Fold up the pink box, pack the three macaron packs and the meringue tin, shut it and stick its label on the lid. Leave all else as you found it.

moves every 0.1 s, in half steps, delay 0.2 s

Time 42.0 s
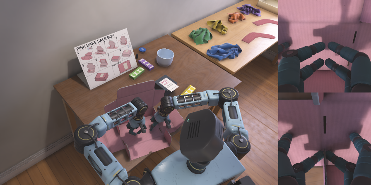C547 R549769436492599512408497461105t519433631i519555634m481507627r481493627e627699429 L515757415500600501408500461015t518518630i519487629m481486629r481513629e460694362

R498500501500500500500
Lr500505502
Rt499501500i500511497
Rt498502500i500515495
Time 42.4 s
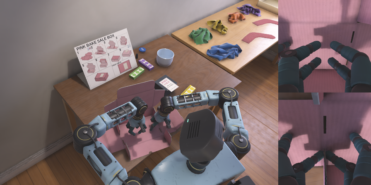C547 R549769436492599511408496461105t519433631i519554634m481507627r481493627e628699429 L514757415500600500408500461018t518518631i519484631m481484631r481516631e460694362

Li500499500
R501504497t498502501i500509497
R501514497503500498500t500501501i500502499 L501498497
R504528495504502495500t501500502i500499501 L501492494
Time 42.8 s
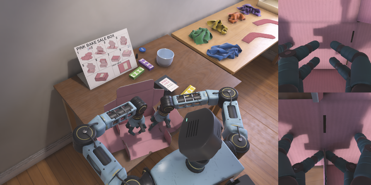C547 R548769437492599512408497461112t518435631i519566630m481507627r481493627e628698429 L514757415500600500408500461019t518518631i519482631m481482631r481517631e460694362

R504532495504502495500 L498480485
Rt503499499 L493468474
Rt505501498i500498501 L489462464
Rt505501499i500496502 L486460455
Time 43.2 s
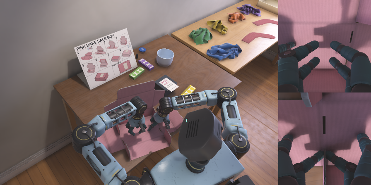C547 R548770436495599514408501461112t517433632i519568630m481507627r481493627e626698430 L514755414500600500408500461019t518518631i519482631m481482631r481517631e459693360

Ri500493503 L482462450
Ri500490504 L481466444
Ri500489504 L482474445
L483482447
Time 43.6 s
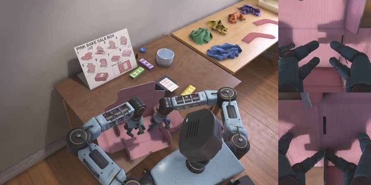C547 R548770436494599514408500461112t519432630i519569630m481507627r481493627e626699430 L511748406500600501408500461019t518518631i519482631m481482631r481518631e454690354

L487494449
L488502448
L490508450
L488510448
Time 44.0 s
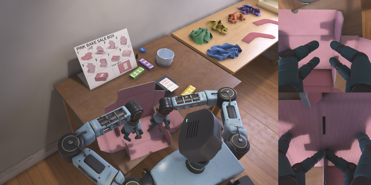C547 R548770436494599514408500461112t519431630i519568630m481507627r481493627e626699430 L508746397500600501408500461019t518518631i519482631m481482631r481518631e449690347

L488510448e480500458
L490512450
L493508462
L496504479
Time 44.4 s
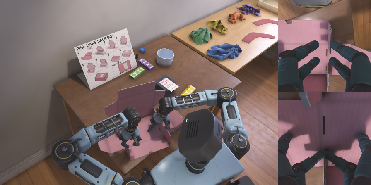C547 R548770436494599514408500461112t519431630i519568630m481507627r481493627e626699430 L506747389500600501408500461019t518518631i519482631m481482631r481518631e446690340

hold
hold
hold
hold
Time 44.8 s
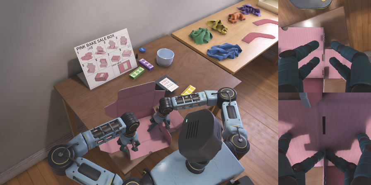C547 R548770436494599514408500461112t519431630i519568630m481507627r481493627e626699430 L505748385500600500408500461019t518518631i519482631m481482631r481518631e445691338

hold
hold
L502502503
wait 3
L503516501
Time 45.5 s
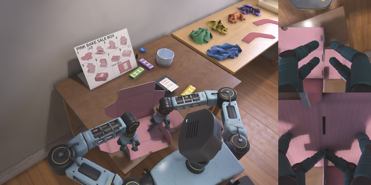C547 R548770436494599514408500461112t519431630i519568630m481507627r481493627e626699430 L505748385500600500408500461019t518518631i519482631m481482631r481518631e445691338

L503534501
L504546500
L504548500
L504534500
hold
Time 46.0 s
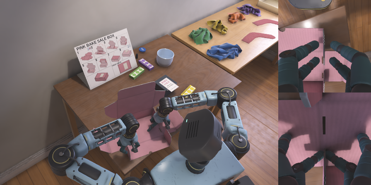C547 R548770436494599514408499461112t519431629i519568630m481507627r481493627e626699430 L505754385500600500408500461019t518518631i519482631m481482631r481518631e445693339

L503506501
hold
hold
Lt500509500i500492500m500507500r500493500
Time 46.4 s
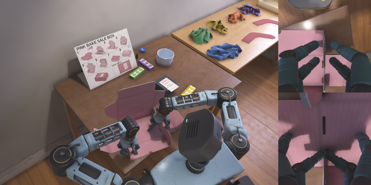C547 R548770436494599514408500461112t519431630i519568630m481507627r481493627e626699430 L505757385500600500408500461019t518518631i519482631m481482631r481518631e445695339

Lt500511500m500513495r500487495
Li500491500m500513495r500487495
Lm500513495r500487495
Lm500512494r500488494
Lm500512494r500488494
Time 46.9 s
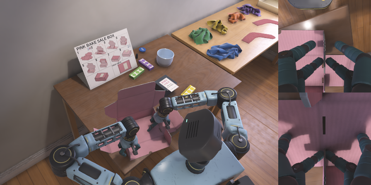C547 R548770436494599514408500461112t519431630i519568630m481507627r481493627e626699430 L505757385500600500408500461038t518528632i519474631m481492628r481508628e445695339

hold
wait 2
L497498514r500488494
L494496528
L488498541
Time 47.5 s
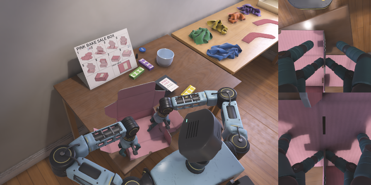C547 R548770436494599514408500461112t519431629i519568630m481507627r481493627e626699430 L505757385500600500408500461040t518529631i519472631m481493628r481507628e445695339

L484500546
L482506550
L480512551
L480518551e506502517
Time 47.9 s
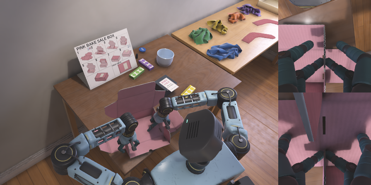C547 R548770436494599514408500461112t519431630i519568630m481507627r481493627e626699430 L503756392500600500408500461040t518529631i519472631m481493628r481507628e446695342

L481524548
L481530545
L482534540
L485540536
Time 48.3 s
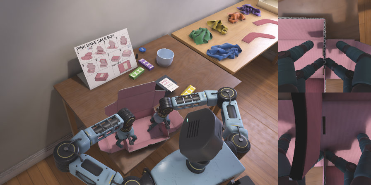C547 R548770436494599514408500461112t519431630i519568630m481507627r481493627e626698430 L500759399500600500408500461040t518529631i519472631m481493628r481507628e447695345

R506524498498502497500 L489544531
R507516500489502493500 L492548524
R507508500478502488500 L493548519
R506498501469502484500 L495538510
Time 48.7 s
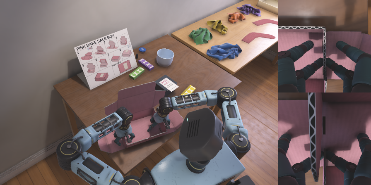C547 R548770436495599512408500461112t519432630i519568630m481507627r481493627e626698430 L497765405500600500408500461040t518529631i519472631m481493628r481507628e449698347

R503490501466500484500i500497501
R503488501474500488500i500497501
Ri500502499
Ri500502499
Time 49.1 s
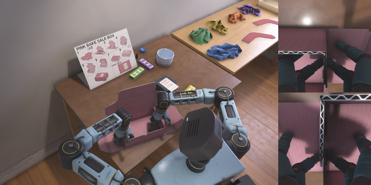C547 R549769436503600494408500461112t522434631i519563632m481507627r481493627e622699430 L497768406500600501408500461040t518529631i519472631m481493627r481507628e449700348

Ri500502499
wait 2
Rt497508501i500498500
Rt497520505i500486504
Rt497526505i500485504
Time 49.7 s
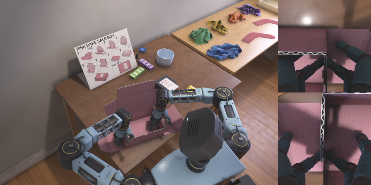C547 R549768436504600492408500462112t522434631i519565631m481507627r481493627e621699430 L497768406500600501408500461040t518529631i519472631m481493627r481507628e449699348

Rt499526502i500485503
Rt500526499i500485502
Rt500526497i500485502
Rt500521497i500485501
